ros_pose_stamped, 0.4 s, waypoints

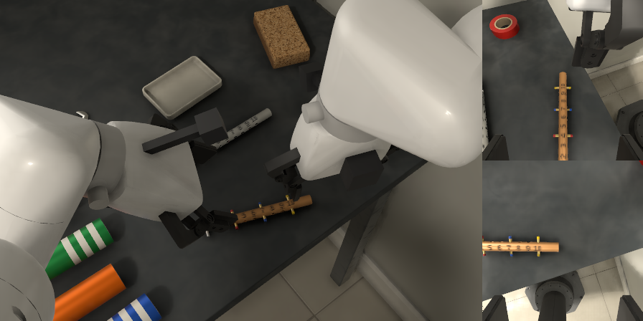R 551 -164 113, 7 -1 -100, -18 -98 0, 89. L 604 -30 114, -14 -69 -71, -98 19 0, 89. Camera 307 73 687, 47 -22 -86, -45 -89 -1
right_pose: {position: {x: 0.5508, y: -0.1637, z: 0.1130}, orientation: {x: 0.995, y: -0.090, z: 0.035, w: 0.003}}
right_gripper: {position: 0.0890}
left_pose: {position: {x: 0.6035, y: -0.0296, z: 0.1139}, orientation: {x: 0.586, y: -0.714, z: 0.243, w: 0.296}}
left_gripper: {position: 0.0885}

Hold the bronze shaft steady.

finished: true
